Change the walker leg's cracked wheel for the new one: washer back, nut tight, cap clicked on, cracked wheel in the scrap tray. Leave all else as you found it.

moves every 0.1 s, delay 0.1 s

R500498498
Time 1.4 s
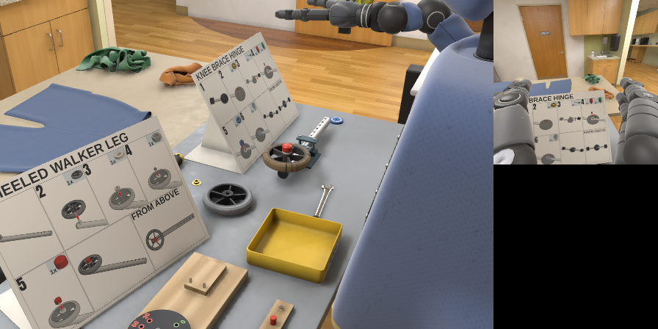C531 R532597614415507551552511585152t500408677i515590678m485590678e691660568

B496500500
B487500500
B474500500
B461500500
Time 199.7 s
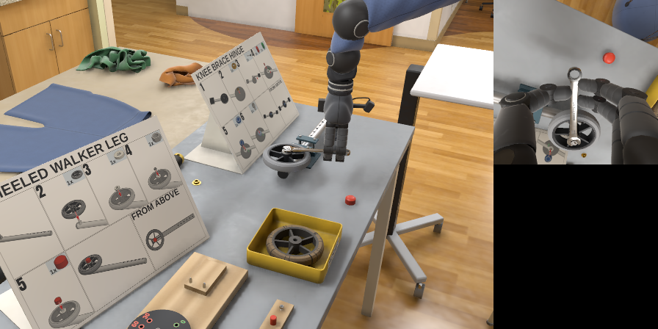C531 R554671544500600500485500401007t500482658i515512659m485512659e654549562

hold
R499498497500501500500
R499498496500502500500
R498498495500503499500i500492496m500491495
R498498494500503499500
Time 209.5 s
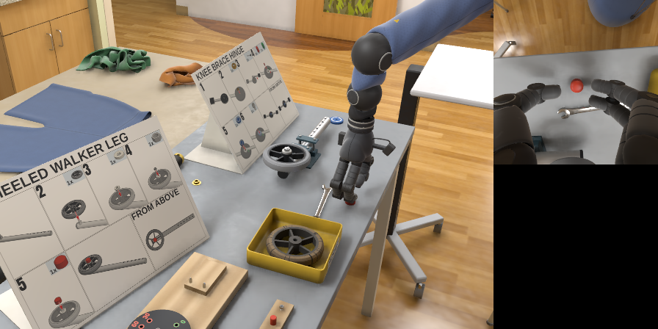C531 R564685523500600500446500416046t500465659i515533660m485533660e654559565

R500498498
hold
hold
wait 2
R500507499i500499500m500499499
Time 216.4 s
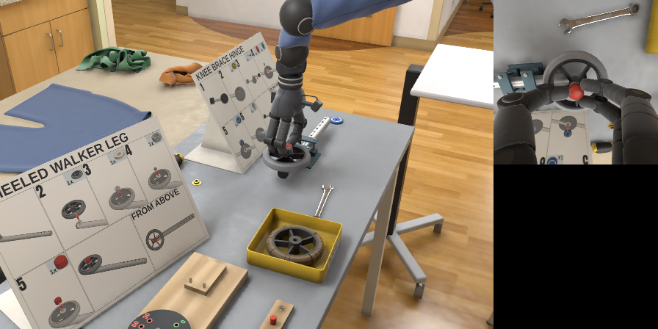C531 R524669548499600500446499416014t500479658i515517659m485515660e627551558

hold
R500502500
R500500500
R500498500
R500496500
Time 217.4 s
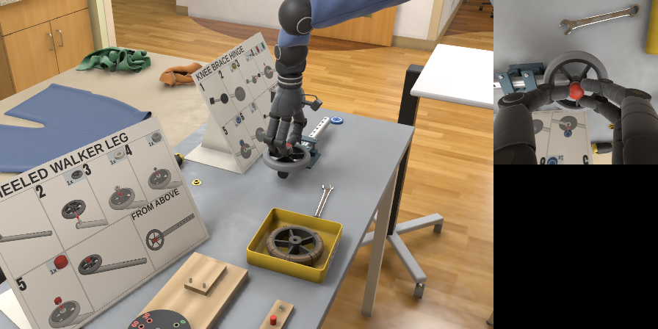C531 R524669548500600500446500416014t500479659i515517660m485515660e627551558

R500504500
R500506500
R500508500
hold
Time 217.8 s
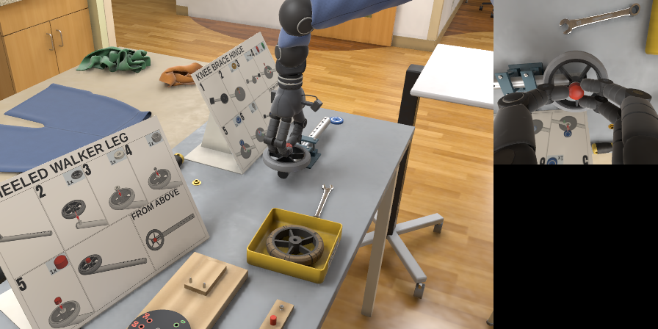C531 R524669548500600500446499416014t500479659i515517659m485515659e627551558

Rt500510495i500492497m500493497
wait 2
R500507500e496502500
R500508500
hold
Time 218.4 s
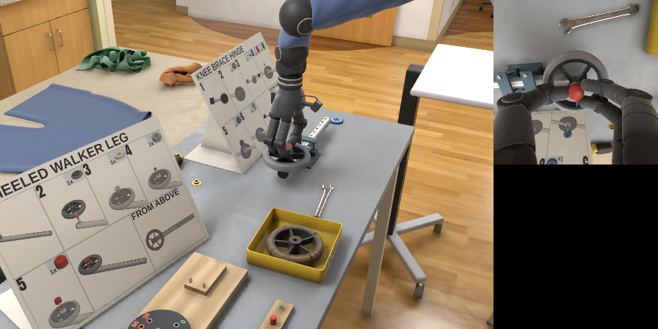C531 R524670548499600499446499416014t500479657i515517659m485515659e627551558

hold
hold
R500507499
R500508499
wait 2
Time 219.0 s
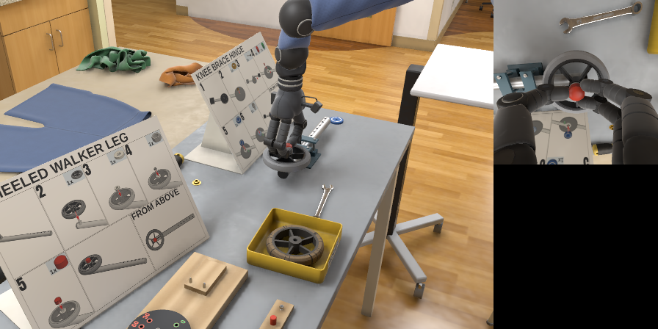C531 R524670548499600500446500416012t500479656i515516657m485513657e627551558

R500508499
R500509499
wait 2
R500505499
R500502499
R500499499
R500496499
hold
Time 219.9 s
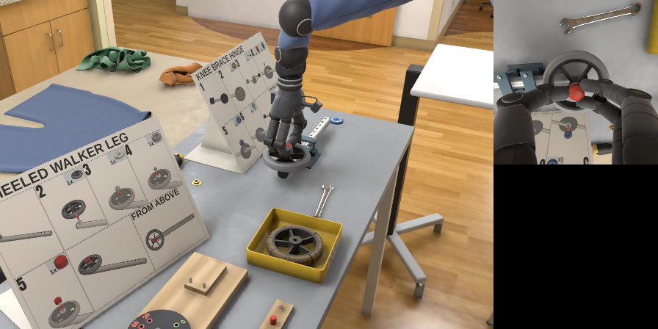C531 R524670548500600500446500416013t500480657i515517659m485514659e627551558

R499497498
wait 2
R499499499
R499501499
R499503499
R499505499
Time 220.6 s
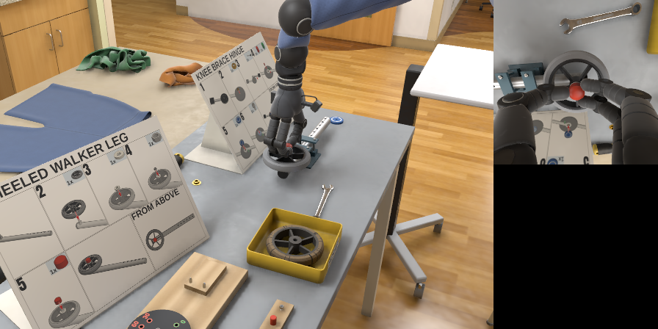C531 R524670548500600500446500416013t500480657i515516659m485514659e627551558

R500506499
R500508499
hold
hold
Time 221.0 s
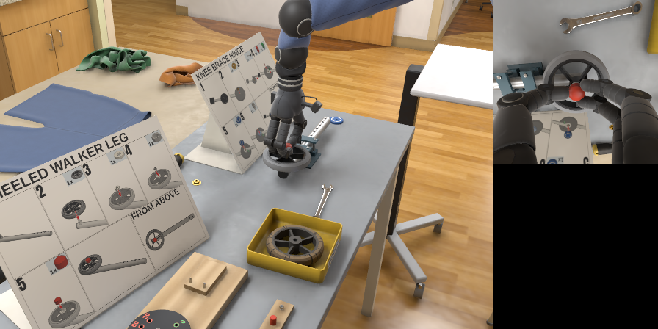C531 R524670548500600500446500416012t500479657i515516657m485513657e627552558

hold
R500508499
hold
R500508499
hold
hold
R500509499
R500510499
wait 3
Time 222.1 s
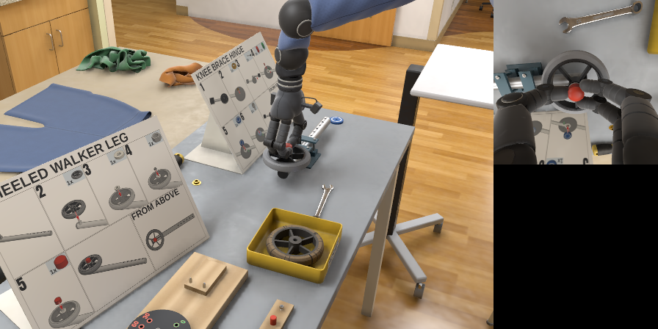C531 R523671548499600500446500416012t500479657i515515656m485512656e627552558

R500505500
R500502500
R500498499
R500495499e499497499
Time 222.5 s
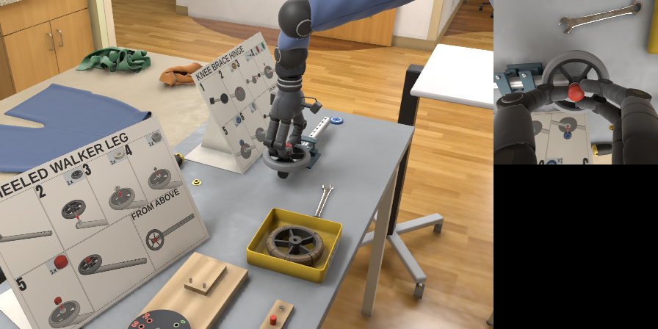C531 R523670548500600500446500416012t500479658i515515657m485513657e627552558

Re499497499
hold
R500497499
hold
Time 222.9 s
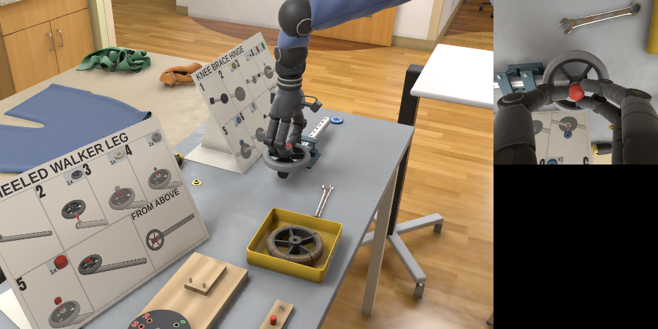C531 R524670548500600500446500416014t500478659i515516659m485514659e627551558

Rt500507496i500494498m500495498
R500498499t500502499i500498499m500498499
Rt500499500i500501500m500501500
Rt500498500i500502500m500502500
R500496499t500497499i500503500m500503500
R500487499t500496500i500504500m500504500
R501476498t500490500i500513500m500514500
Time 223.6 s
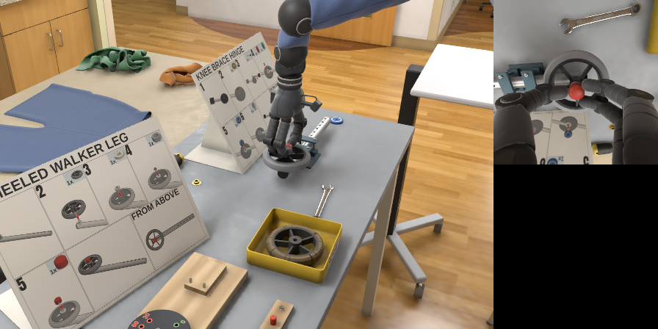C531 R523668548500600500446500416021t500475659i515520659m485517659e627550558

R504466495502500502500t500488501i500517501m500518501
R508462490504500504500t500491501i500512501e521482497
R515464485507500507500e533483499
R520468481509500510500i500501500e541487501
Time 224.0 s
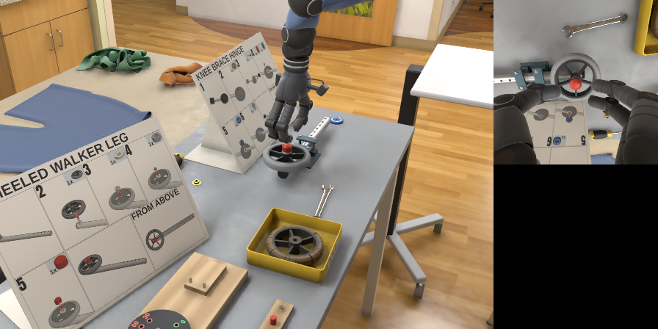C531 R527654545494600505446501416048t500464660i515534660m485534660e637542557

R524473478511500511500t500500499
R525476476511500512500
R525479475511500512500
R525479475510500511500e538496499
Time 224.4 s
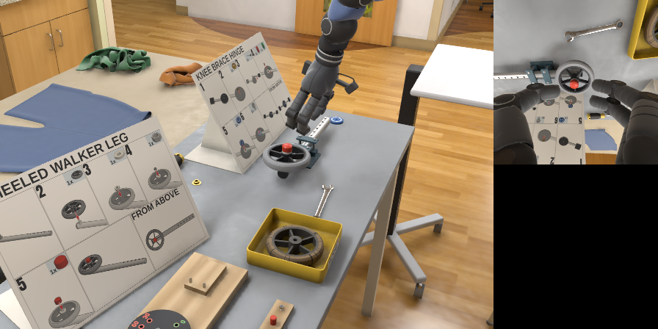C531 R537644537476595521445504416048t500464659i515535660m485535660e655539558

R523481477509500510500e532496498
R519484481508500509500e525497498
R511490488505500505500
hold
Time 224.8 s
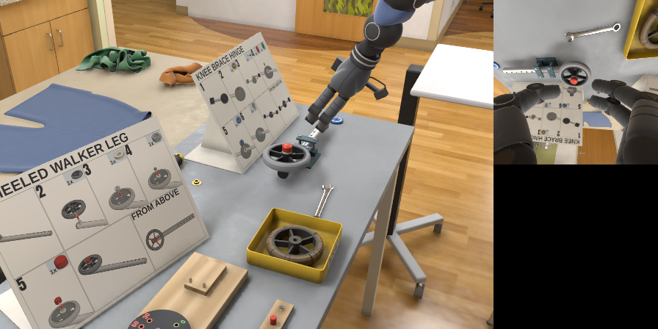C531 R545637530464588531445506417048t500464659i515535660m485535660e664536557

hold
hold
hold
hold
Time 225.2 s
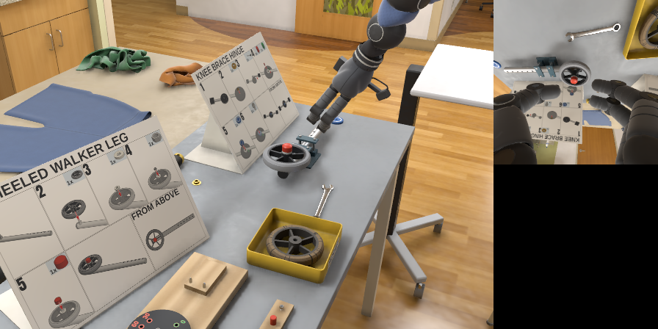C531 R545637530465588531445506417048t500464659i515535660m485535660e664536557

hold
hold
hold
hold
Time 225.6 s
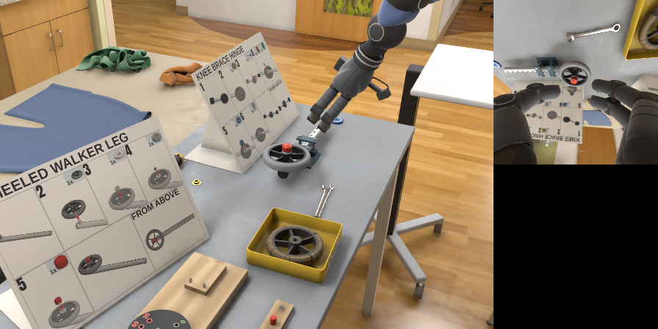C531 R545637530465588531445506417048t500464659i515535660m485535660e664536557

hold
hold
hold
hold
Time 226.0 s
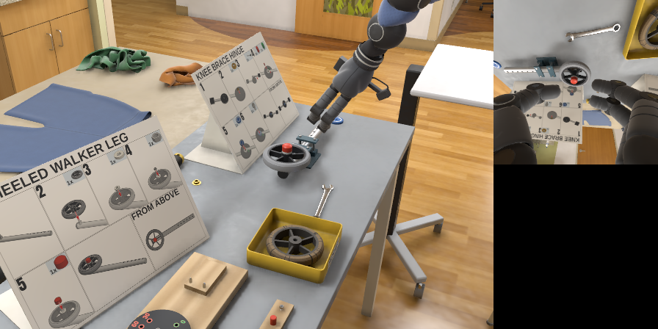C531 R545637530465588531445506417048t500464659i515535660m485535660e664536557

done
